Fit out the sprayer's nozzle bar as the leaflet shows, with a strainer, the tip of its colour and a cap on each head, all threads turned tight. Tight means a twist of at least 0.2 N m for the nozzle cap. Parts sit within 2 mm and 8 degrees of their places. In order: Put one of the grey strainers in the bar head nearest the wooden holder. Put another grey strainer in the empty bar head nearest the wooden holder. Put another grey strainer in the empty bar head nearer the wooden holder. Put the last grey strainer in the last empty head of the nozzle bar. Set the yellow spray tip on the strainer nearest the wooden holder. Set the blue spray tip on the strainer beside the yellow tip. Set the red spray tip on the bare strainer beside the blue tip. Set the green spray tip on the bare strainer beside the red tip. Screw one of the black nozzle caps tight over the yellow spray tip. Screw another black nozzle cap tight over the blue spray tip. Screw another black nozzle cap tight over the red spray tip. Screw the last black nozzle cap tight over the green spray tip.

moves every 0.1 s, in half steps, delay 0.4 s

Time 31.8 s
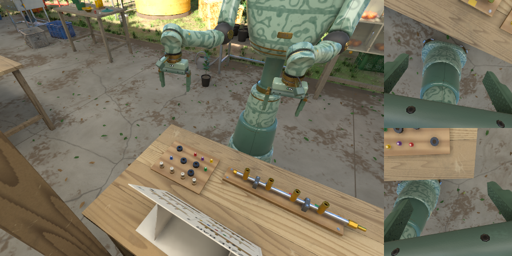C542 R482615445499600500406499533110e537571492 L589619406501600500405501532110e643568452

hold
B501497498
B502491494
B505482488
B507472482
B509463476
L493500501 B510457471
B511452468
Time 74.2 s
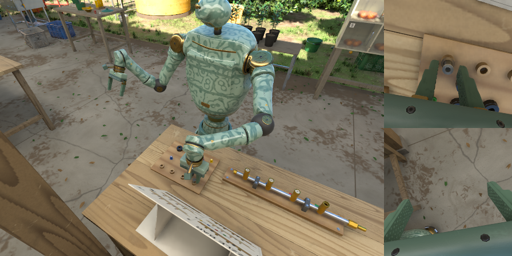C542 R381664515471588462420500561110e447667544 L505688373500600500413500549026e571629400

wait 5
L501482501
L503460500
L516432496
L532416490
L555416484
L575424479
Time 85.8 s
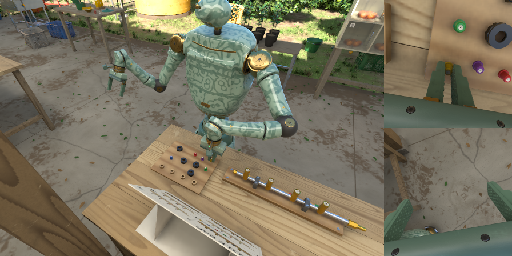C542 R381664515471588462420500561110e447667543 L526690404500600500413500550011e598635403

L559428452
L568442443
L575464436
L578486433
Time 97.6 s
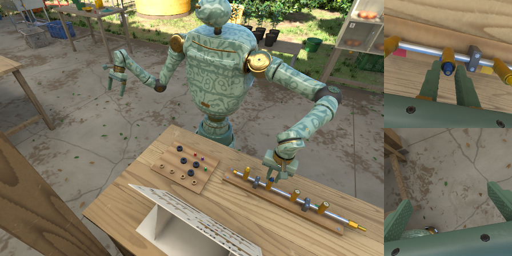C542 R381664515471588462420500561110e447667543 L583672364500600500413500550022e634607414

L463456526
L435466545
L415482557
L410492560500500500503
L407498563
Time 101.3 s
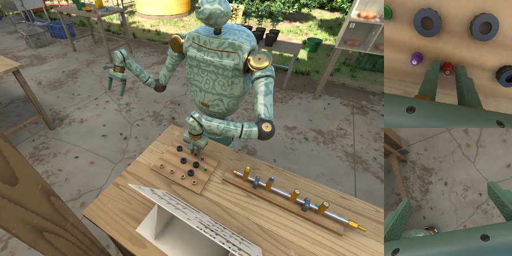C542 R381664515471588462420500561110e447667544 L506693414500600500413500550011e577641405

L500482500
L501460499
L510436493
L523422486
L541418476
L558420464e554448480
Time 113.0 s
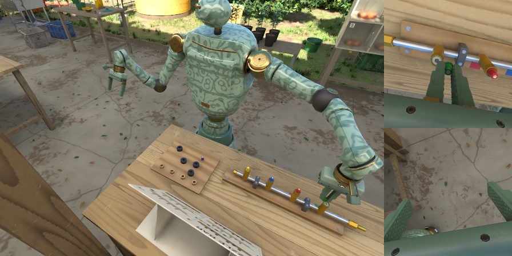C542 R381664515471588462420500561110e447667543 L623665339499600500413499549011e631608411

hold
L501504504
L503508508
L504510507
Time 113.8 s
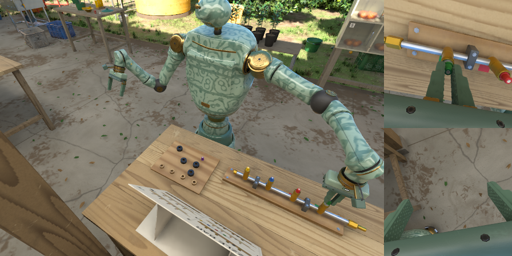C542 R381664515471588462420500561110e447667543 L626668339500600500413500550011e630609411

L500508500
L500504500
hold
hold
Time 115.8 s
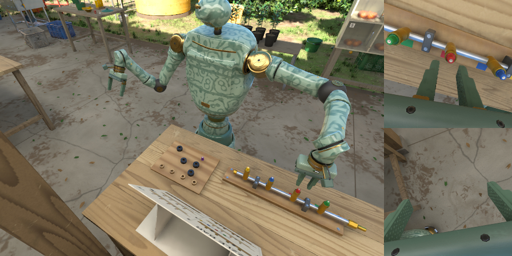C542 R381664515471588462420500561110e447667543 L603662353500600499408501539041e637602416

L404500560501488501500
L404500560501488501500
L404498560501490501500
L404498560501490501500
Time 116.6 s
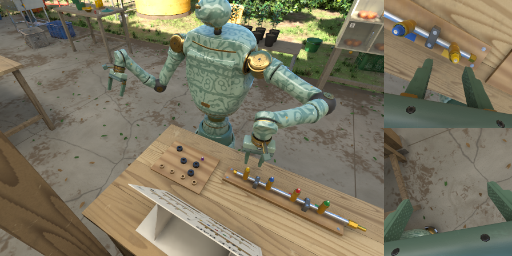C542 R381664515471588462420500561110e447667543 L562662378500600500403500525044e628611410

L407498560499488501500
L407498560499490501500
L405498558501490501500
L405500558501490501500e401510489
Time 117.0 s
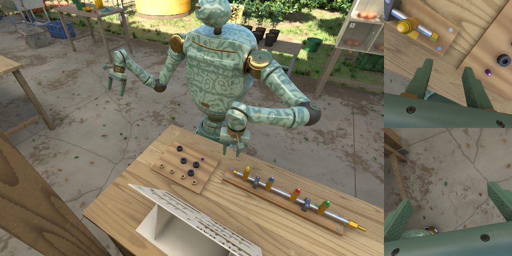C542 R381664515471588462420500561110e447667543 L541663390500600500401500517044e613618402

L408506558501490501500e401514498
L410518557501488501500e402518505
L413534554500488503500e408526513
L418548551500490503500e417538524
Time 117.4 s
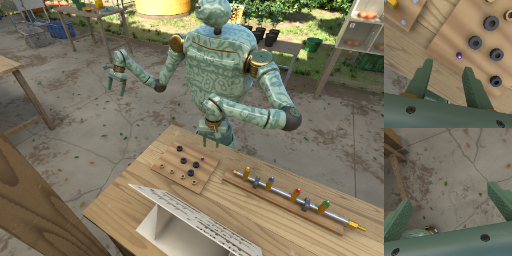C542 R381664515471588462420500561110e447667543 L520663403500600500400500509044e594620397

L427560548501490501500e427546531
L435568543500490500500e437550538
L446562534499490501500
L462548524500492503500
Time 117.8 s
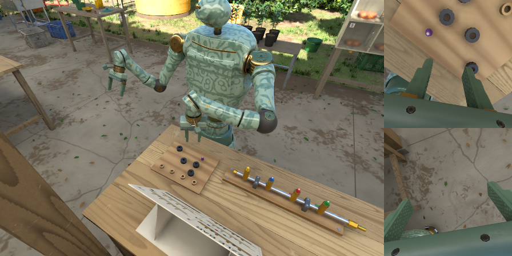C542 R381664515471588462420500561110e447667543 L501668414500600500400500501044e572623397

L477530514
hold
hold
hold
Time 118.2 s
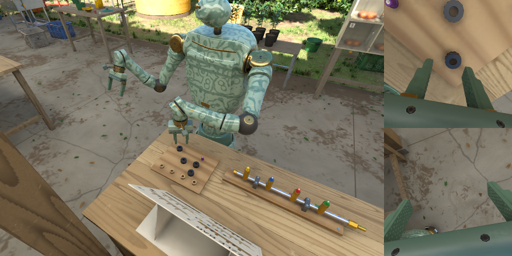C542 R381664515471588462420500561110e447667543 L487681423501600500400501494044e558632405

hold
L500516500
L500532503
L500540503
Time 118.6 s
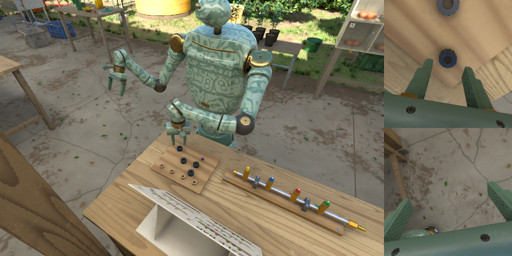C542 R381664515471588462420500561110e447667543 L485684424500600500400500493044e555635407

L501538501
L500528500
L500518500
hold
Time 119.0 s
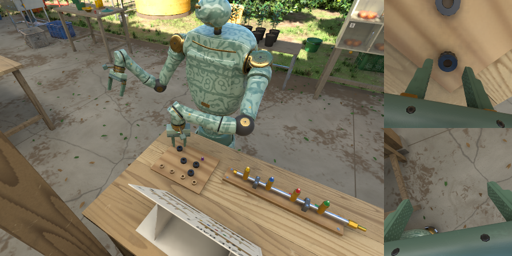C542 R381664515471588462420500561110e447667543 L485688424500600500400500493044e556637408

L501502501
hold
L501500501500498500481
hold
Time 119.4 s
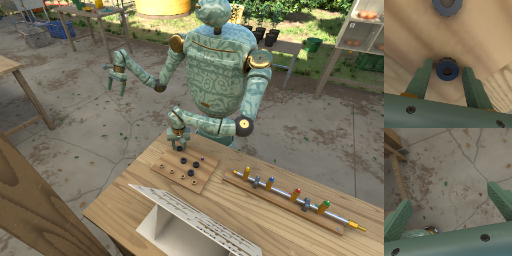C542 R381664515471588462420500561110e447667543 L485694424500600500400500493044e556641410

hold
hold
hold
L501498499500500500494
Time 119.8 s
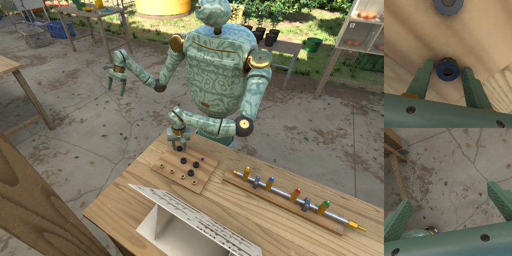C542 R381664515471588462420500561110e447667543 L485694424500600500400500492030e556641410

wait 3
L500482500
L501462501
L510440496
L521424487e511458472
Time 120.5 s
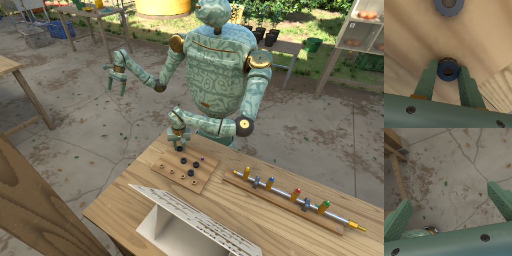C542 R381664515471588462420500561110e447667543 L485694424500600500400500492030e556641410

L537418474e528452463
L552420464e545448460
L565430457
L573442452
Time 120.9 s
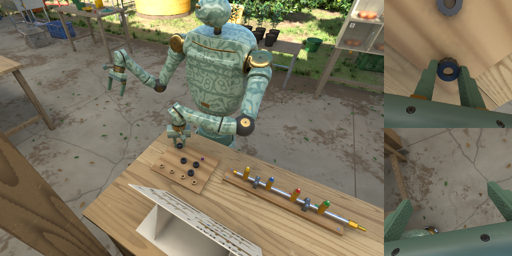C542 R381664515471588462420500561110e447667543 L486687424500600500400500492030e556636407

L582460446
L586474442e589482487
L587488440
L589496442
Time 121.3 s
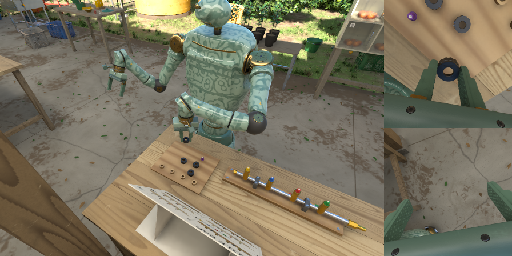C542 R381664515471588462420500561110e447667543 L496670417499600500400499492030e566626399

L589500442
L589500442499500499500
L587500440e585492519
L587500440e578492524
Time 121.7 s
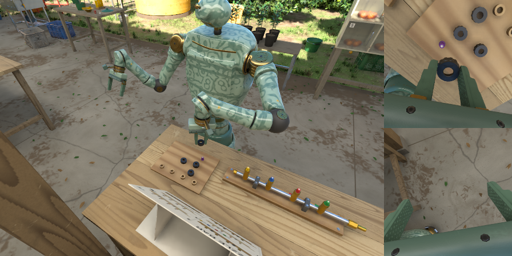C542 R381664515471588462420500561110e447667543 L514664405499600500400499492030e585621396

L587500440
L587500440
L583504445
L578506450
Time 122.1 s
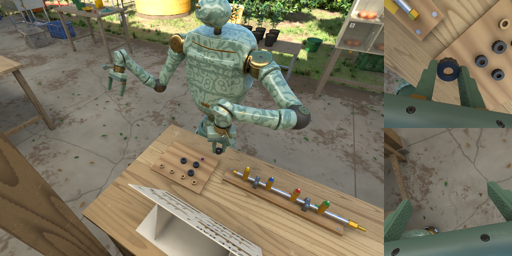C542 R381664515471588462420500561110e447667543 L533664392499600500400499492030e605619399

L559506460
L541504473
L518502487
L506500497
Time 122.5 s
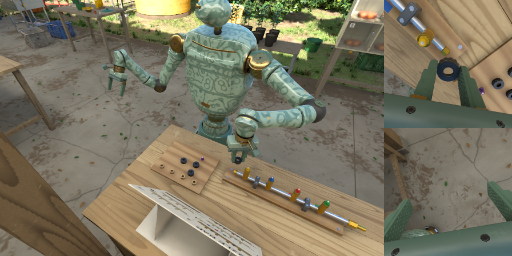C542 R381664515471588462420500561110e447667543 L552664380499600500400499492030e620615405

hold
hold
hold
L499506510
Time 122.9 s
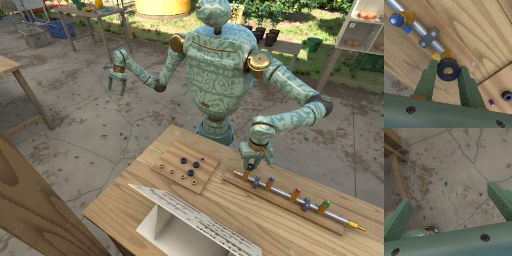C542 R381664515471588462420500561110e447667543 L561665374499600500400499492030e625613408

L499514518
L499516518
L500518511
L500520506
L500520503
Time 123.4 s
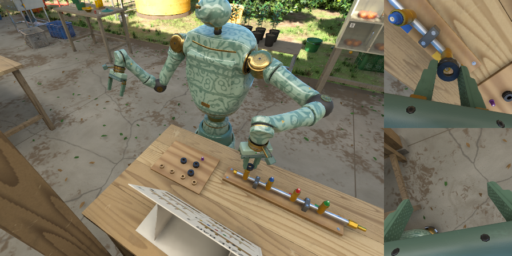C542 R381664515471588462420500561110e447667543 L561666375499600500400499492030e625613408

L500518500
L500516500
L500512500
L501510501500508500500
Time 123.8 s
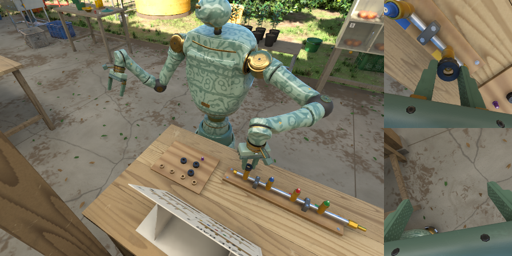C542 R381664515471588462420500561110e447667543 L561670377500600500400500492030e626614409

L500506503500546500500
L500506503500586500500
L499506501500606500500
L499506501500610500500
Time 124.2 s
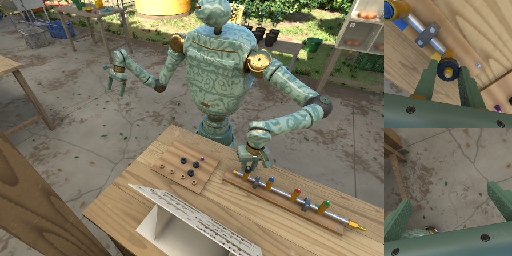C542 R381664515471588462420500561110e447667543 L561674377499600500400499493030e626615409

L499506501500612500500
L497506503500612500500
L497504503500610500500
L497504503500610500500
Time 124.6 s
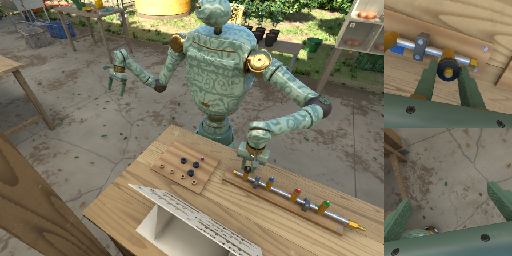C542 R381664515471588462420500561110e447667543 L561674377500600500414500552030e626616409

L496504504499612499500
L497504506499612499500
L497504506500610500500
L497504506501610501500e499518504
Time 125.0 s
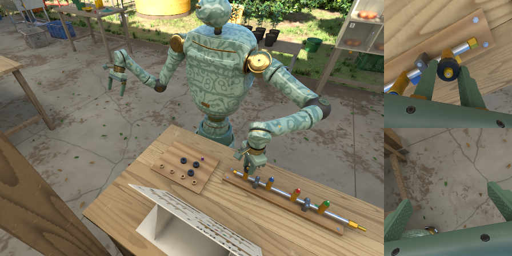C542 R381664515471588462420500561110e447667543 L562674377500600500479500598030e626617409

L497504506500612500500
L499504507500612500500
L497504508501612501500
L499504507501612499500
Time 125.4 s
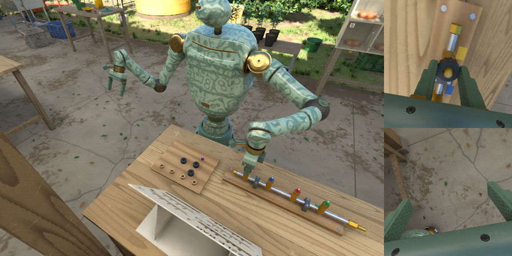C542 R381664515471588462420500561110e447667543 L562674376501600500556500583030e625618409

L499504507501610499500
L500504508501610499500
L500504508501612499500
L501504507501612499500
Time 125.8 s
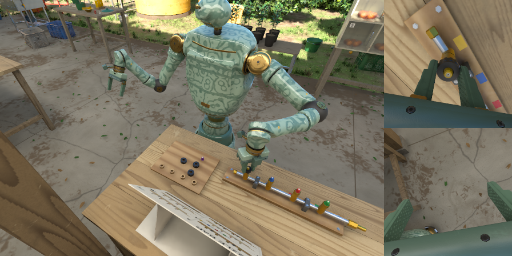C542 R381664515471588462420500561110e447667544 L561674376500600499599500515030e625621410

L501504507501610499500
L501504507501610499500e496520507
L503504506501612499500
L503502506501604499500
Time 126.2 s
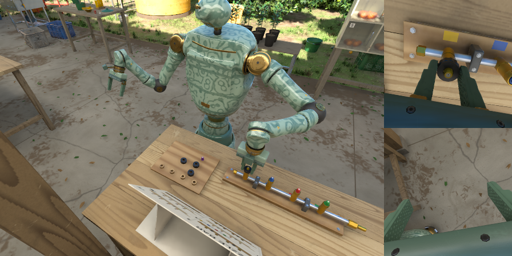C542 R381664515471588462420500561110e447667544 L561674376500600499579499439030e625623411

L503502506500566497500
hold
L504502504500506500500
hold
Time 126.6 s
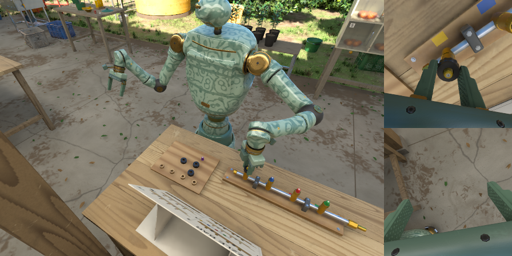C542 R381664515471588462420500561110e447667543 L561674376499600499510500401030e624627412

hold
L504502504501500499514
hold
hold
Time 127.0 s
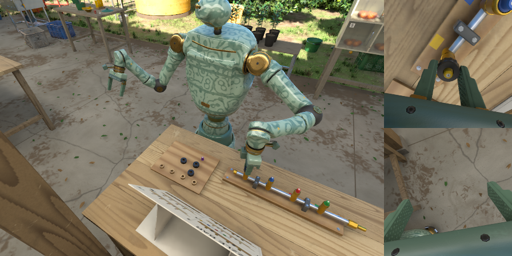C542 R381664515471588462420500561110e447667543 L561674377499600499490499400030e624628412

hold
L500500500500492500500
L500500500500454500500
L500500500500412500500
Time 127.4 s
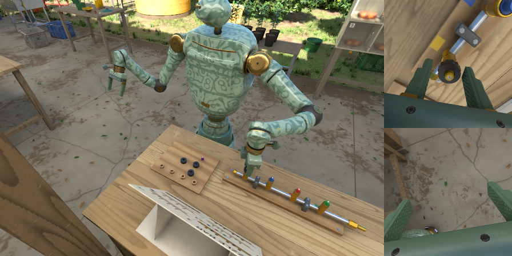C542 R381664515471588462420500561110e447667543 L561674377500600500490500400044e624628412

L500498500500392500500
L500498500500388500500e501490496
L499498501500388500500
L501500501500388500500
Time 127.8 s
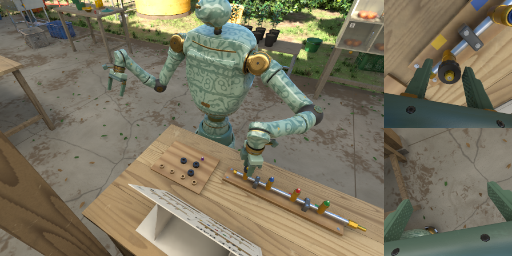C542 R381664515471588462420500561110e447667543 L561674377500600500514500401044e624627412

L501498501500388500500
L501498501501388501500
L500500500501388501500
L500500500500388500500
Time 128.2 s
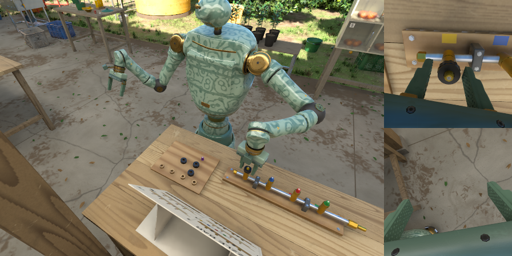C542 R381664515471588462420500561110e447667543 L561674377500600500582500443044e624624411

L499498501500388500500
L499498501500388500500
L500500500500388500500
L500500500501388501500
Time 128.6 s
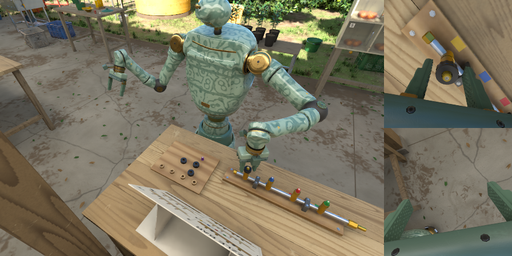C542 R381664515471588462420500561110e447667543 L561674377500600500597500523044e625621410

L501498501501388501500
L501498501501388499500
L500498500500388500500
L500500500501388501500
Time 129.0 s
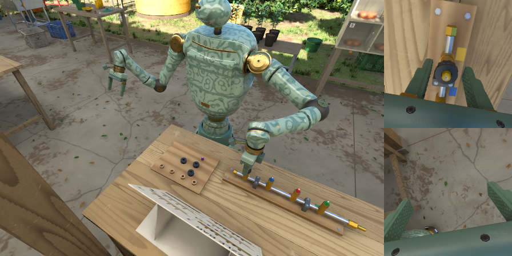C542 R381664515471588462420500561110e447667543 L561674377500600500548500588044e625619410

L501500501501388501500
L500500500500388500500
L500498500500388500500
L500498500500388500500
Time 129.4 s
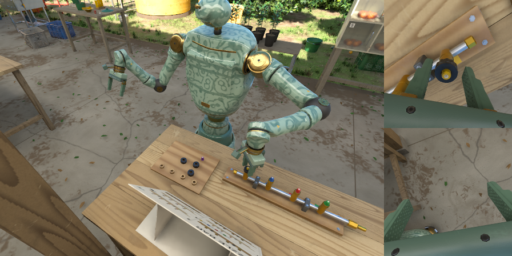C542 R381664515471588462420500561110e447667543 L561674377500600500467500594044e626617409

L501500501501388501500
L500500500501388501500
L500500500500388500500
L499498501500388500500
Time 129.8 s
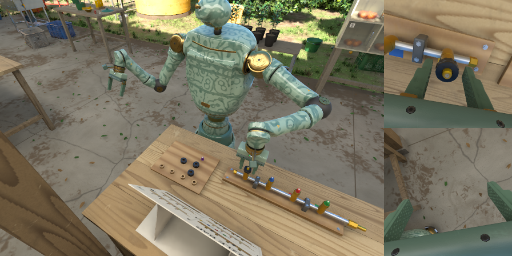C542 R381664515471588462420500561110e447667543 L561674377500600500408500539044e626616409

L500498503500388500500
L501498501500394500500
L500500500500434500500
L500500500501476501500
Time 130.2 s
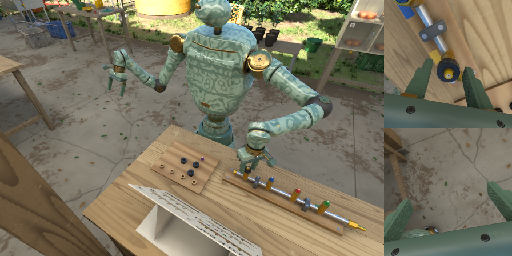C542 R381664515471588462420500561110e447667543 L561674377500600500410500457044e626614409

hold
hold
L501500499
L500500497500500500481
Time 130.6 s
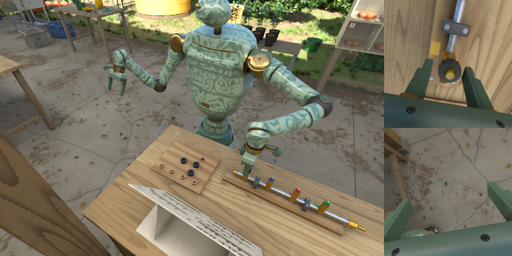C542 R381664515471588462420500561110e447667543 L561674377500600500450500413044e626613408

L500498497
hold
hold
L500498500499508499500
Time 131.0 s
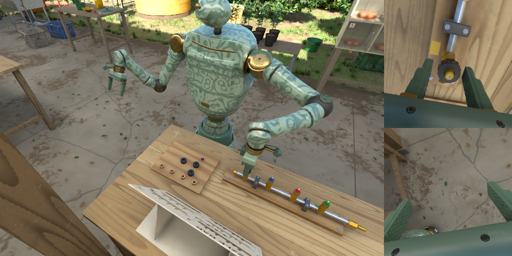C542 R381664515471588462420500561110e447667543 L561674377500600500451500413044e626613408

L500498500499548499493
L500498500500588500504
L500498500499608501500
L500498500499612501500
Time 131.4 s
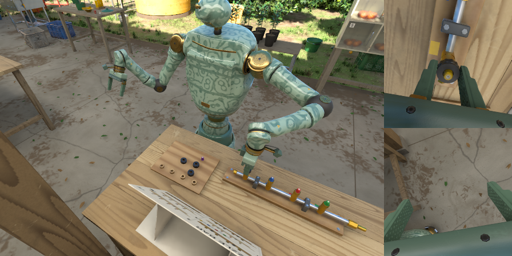C542 R381664515471588462420500561110e447667543 L561674377500600500450500413031e626614408

L500498500500612500500
L500498500500612500500
L500498500500612500500
L500498500500612500500
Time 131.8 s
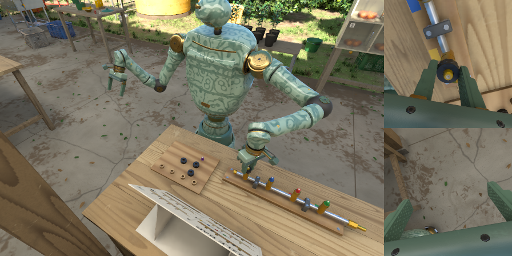C542 R381664515471588462420500561110e447667543 L561674377500600500408500461031e626614408

L500498500499612501500
L500498500499612501500e501512504
L500498500500612500500
L500498500500612500500
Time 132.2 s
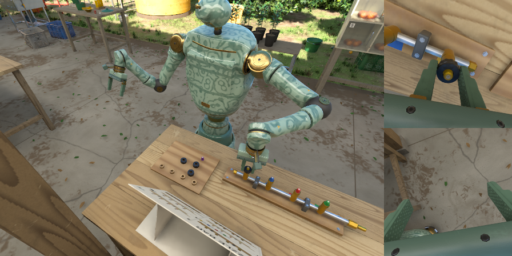C542 R381664515471588462420500561110e447667543 L561674377500600501409500542031e625615409

L500498500499612501500
L499498501499612501500
L499498501499614499500
L499498501499612499500
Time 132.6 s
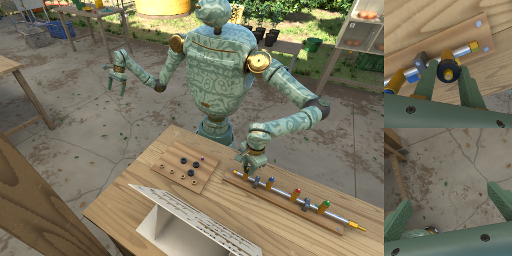C542 R381664515471588462420500561110e447667543 L561675376500600501470499595031e625618409

L499498501499612501500
L499496501499612501500
L501496501499612501500
L501496501500612500500
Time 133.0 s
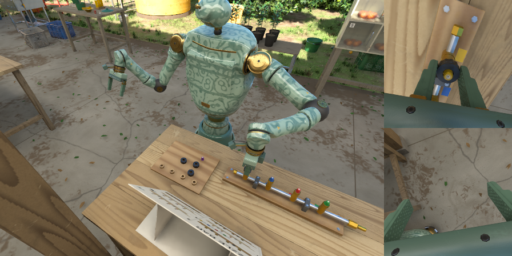C542 R381664515471588462420500561110e447667543 L561675376501600501551499586031e625619409

L501496501500612500500
L501496501499612501500e500514506
L501496501500612500500
L501496501500612500500
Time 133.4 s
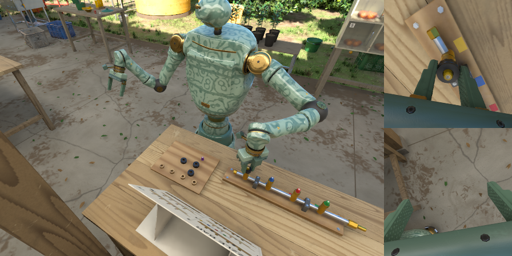C542 R381664515471588462420500561110e447667543 L561675376500600500598500521031e625621410

L501496501500612500500
L501496501499612501500
L501496501499612501500
L501496501499604499500e497518506
